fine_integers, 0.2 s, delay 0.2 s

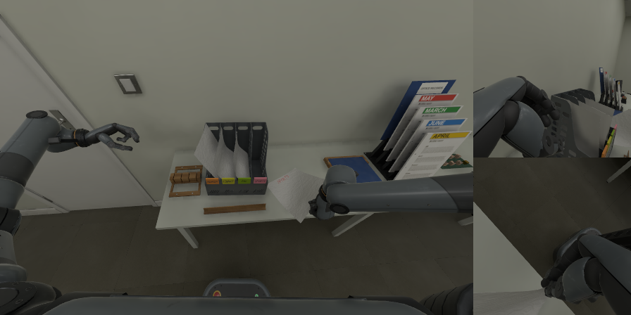R 420 -305 142, 56 16 -81, -78 -23 -58, 0, tips 13 43 124, 24 48 124, 6 45 64, -13 42 57. L 569 407 331, -16 -80 -57, -81 44 -39, 22, tips 16 -27 123, 25 -66 124, 6 -66 125, -13 -40 66. Base. Head 1 48. Camera 129 1 743, 67 1 -74, 1 -100 0
42013,-30531,14243,-20853,15542,-5079,0,1293,4263,12377,2355,4794,12410,560,4464,6378,-1343,4160,5714,56937,40681,33094,10197,-21559,10018,2202,1638,-2742,12342,2523,-6589,12450,560,-6600,12468,-1308,-3995,6639,0,0,0,100,8364

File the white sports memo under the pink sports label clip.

44967,-30387,24094,-19284,19719,-3381,2,1887,5819,11820,2274,3423,11778,560,4533,6292,-1339,4227,5643,56947,40657,33094,10194,-21562,10013,2220,1645,-2731,12344,2505,-6595,12447,560,-6634,12494,-1326,-3993,6650,5,0,1,99,8364
